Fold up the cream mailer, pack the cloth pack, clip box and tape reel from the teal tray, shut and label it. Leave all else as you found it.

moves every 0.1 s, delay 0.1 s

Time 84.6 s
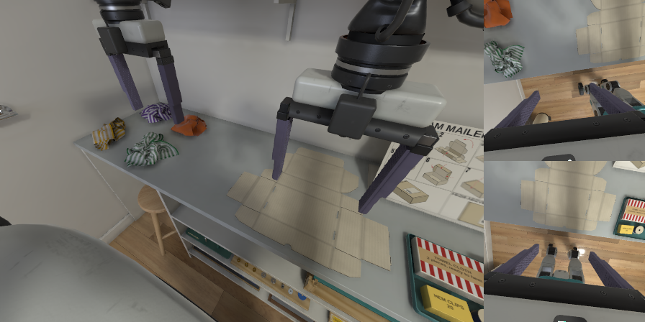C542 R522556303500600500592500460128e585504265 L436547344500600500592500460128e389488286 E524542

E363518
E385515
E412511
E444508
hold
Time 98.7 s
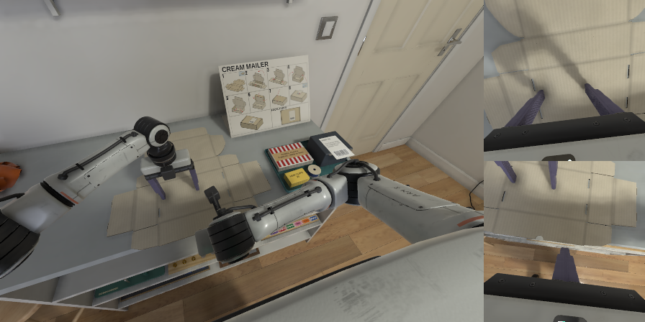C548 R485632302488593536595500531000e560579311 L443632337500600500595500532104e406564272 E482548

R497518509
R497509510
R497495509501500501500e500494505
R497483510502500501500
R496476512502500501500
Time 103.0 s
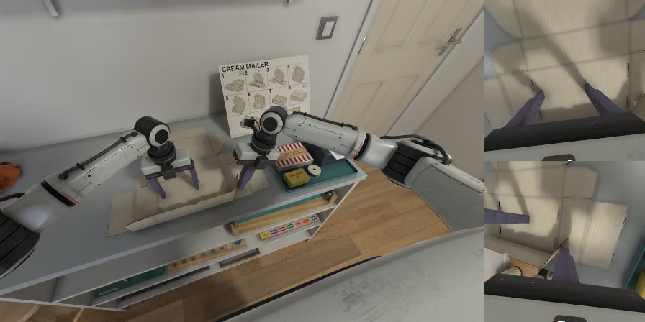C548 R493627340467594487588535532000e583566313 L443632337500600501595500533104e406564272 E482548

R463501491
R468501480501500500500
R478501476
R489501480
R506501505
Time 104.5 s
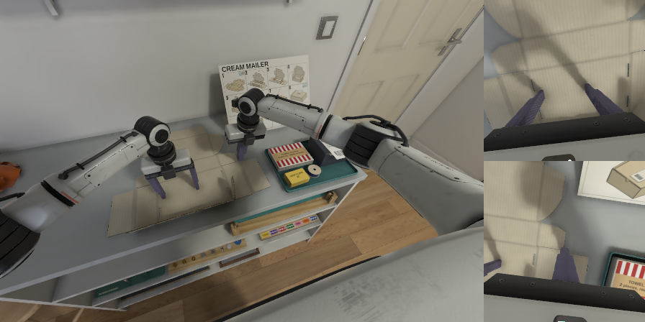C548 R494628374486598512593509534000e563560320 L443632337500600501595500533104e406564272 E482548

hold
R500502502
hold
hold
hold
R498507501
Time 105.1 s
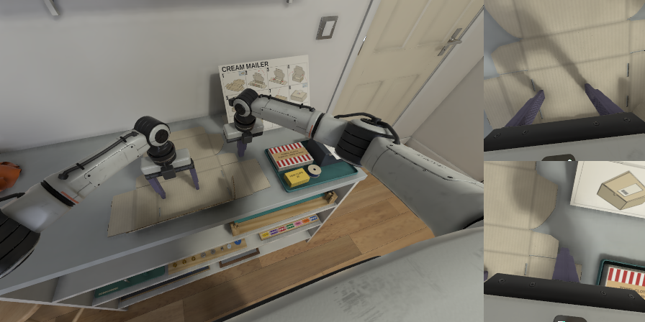C548 R495629381493598520594500534000e558559321 L443632337500600501595500533104e406564272 E482548

R497513501
R494511499
R493504499499500501500
R493495499498500506500
R495487500496500512500e518497500
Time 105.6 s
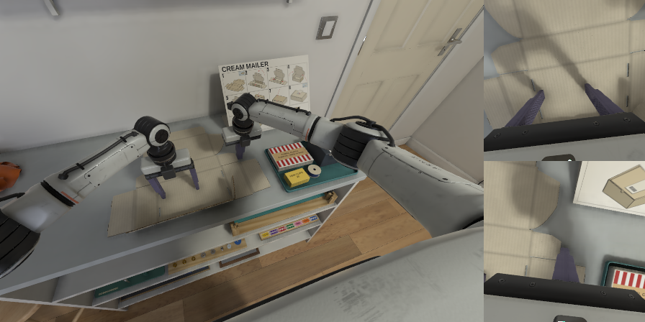C548 R493632380492598519594501534000e557560320 L443632338500600501595500533104e406564272 E482548

R493485499495500515500e521498499
R492486498494500516500
R491489498494499517500
R489490497494499517500
R485489496494500516500
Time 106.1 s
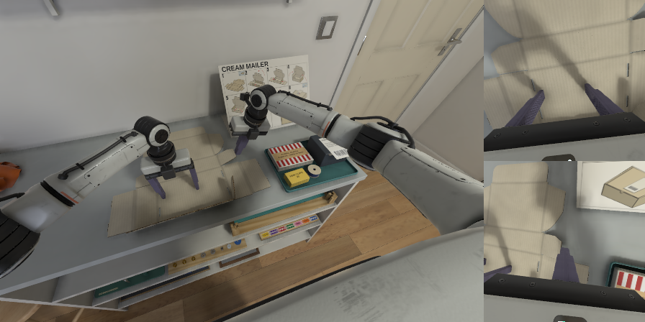C548 R491625379467594510590528533000e566561319 L443632337500600501595500533104e406564272 E482548

R480490494495500514500
R473495491498500504500
R468500490502500493500
R464503489503500490500
R464507489502500493500
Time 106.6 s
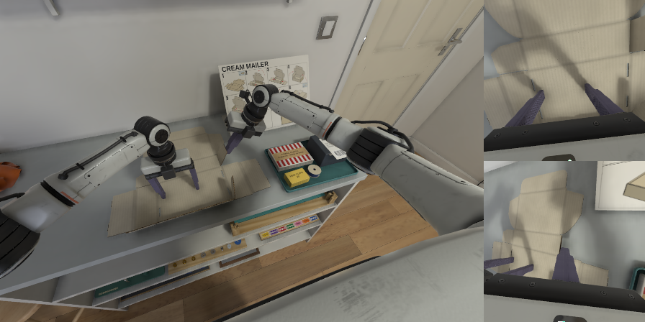C548 R480620375455589506586541531000e564562319 L443632337500600501595500533104e406564272 E482548

R466513489501500497500
R467516490e475502499
R472519491500500500500
R482517495500500499500
R502497500499500496500
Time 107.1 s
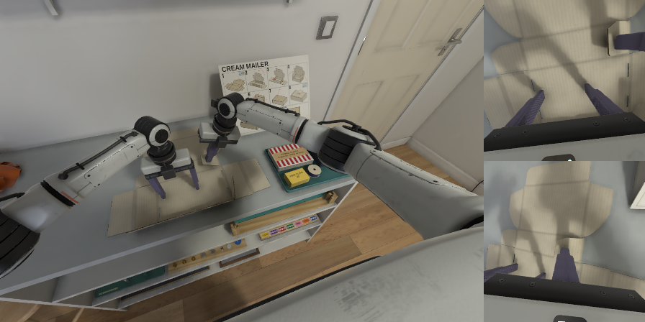C548 R462626369461592508588534532000e549562319 L443632337500600501595500533104e406564272 E482548

R519472505499499492500
R525459502498498488500
R524460493497499487500
R532475486497501489500
R542494481497502491500
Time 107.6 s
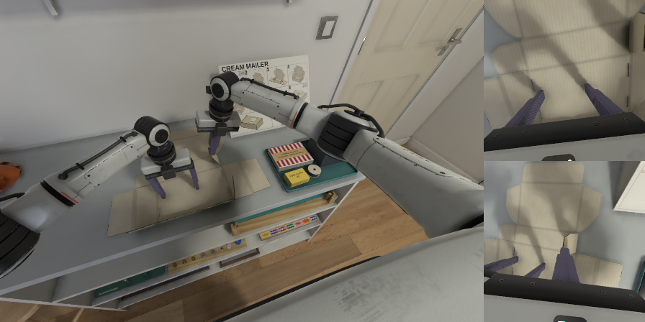C548 R470613367476597506592521533000e548553322 L443632337500600501595500533104e407564272 E482548

R547505479497503493500e541502499
R547509478497503494500
R546511477497503495500
R545513477497503495500
R541516477497504495500
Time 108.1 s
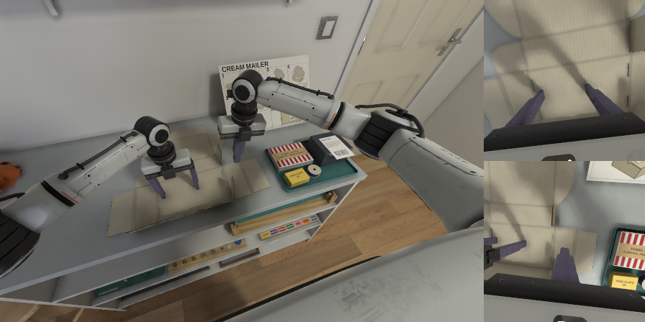C548 R492612357488599504595511528000e569555321 L443632337500600501595500533104e406564272 E482548

R537519475497504495500
R531522474498503495500
R526525475498503496500
R522526475498504496500
R520525477498504497500e516505490
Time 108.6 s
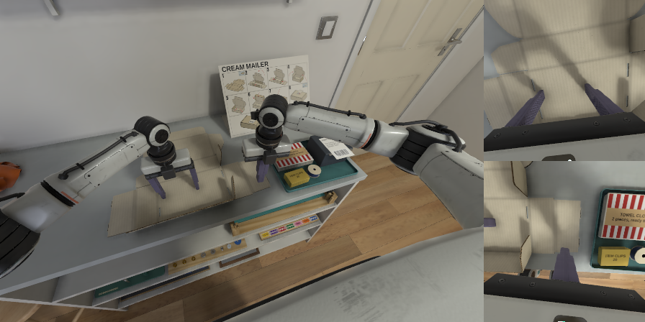C548 R513623342497600502598503521000e586559315 L443632338500600501595500533104e406564272 E482548

R512516486
hold
R499501501499500499500
hold
hold
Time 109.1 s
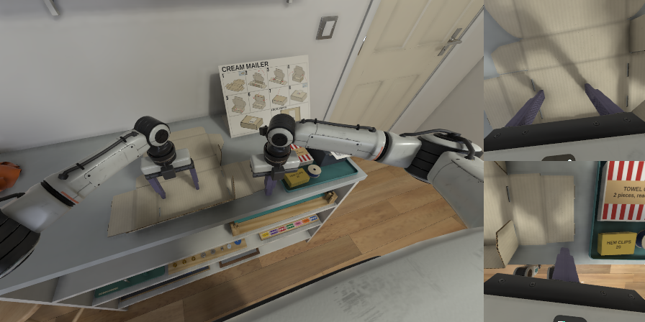C548 R519630335499600500599500517000e590560312 L443632337500600501595500533104e406564272 E482548

R499508503
R498514506
R497511510
R495504512501500500500
R495499511504500501500
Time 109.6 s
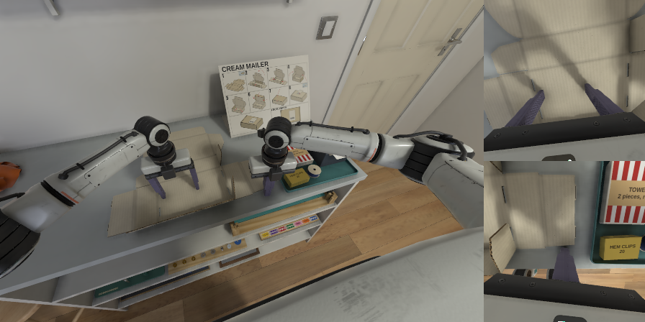C548 R518633337500600500599500517000e589562312 L443632338500600501595500533104e406564272 E482548

R496494508508500503500
R496489506511500505500
R495484505513500506500
R493482504513500505500
R492481503511500504500
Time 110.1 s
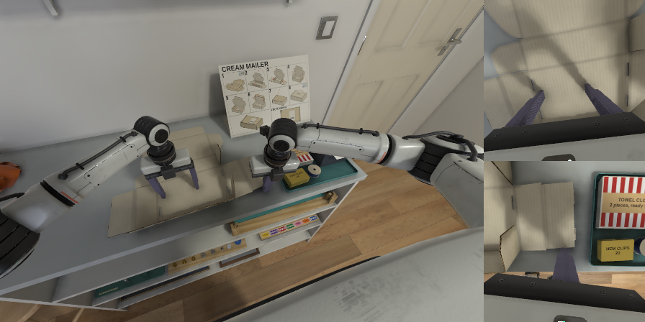C548 R517629339495599514598502517000e593560310 L443632338500600501594500533104e406564272 E482548

R490481503507500504500
R489481503504500503500
R488482502
R488484500
R495493494500500501500
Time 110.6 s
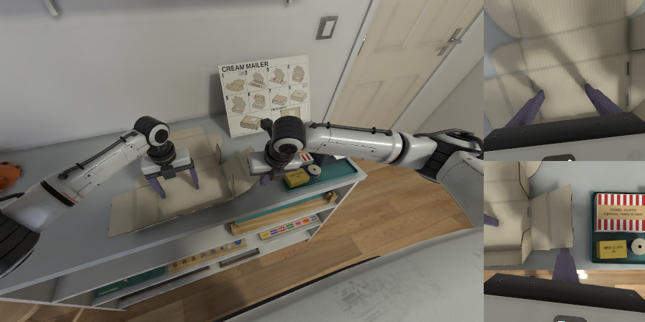C548 R514619339491596525598504518000e593559311 L443632338500600501594500533104e406564272 E482548

R504504489499499500500
R512516492499495499500e513499492
R514523498501492498500e514499491
R515527503502490498500
R514526504502489498500
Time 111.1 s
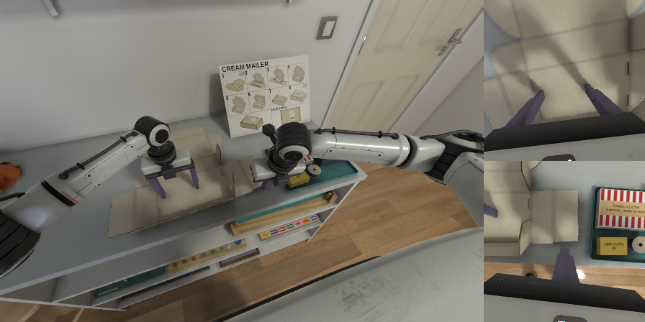C548 R517623335491597525597503524000e597558309 L443632338500600501594500533104e406564272 E482548

R508517504502493499500
hold
hold
hold
R499504508501499500500
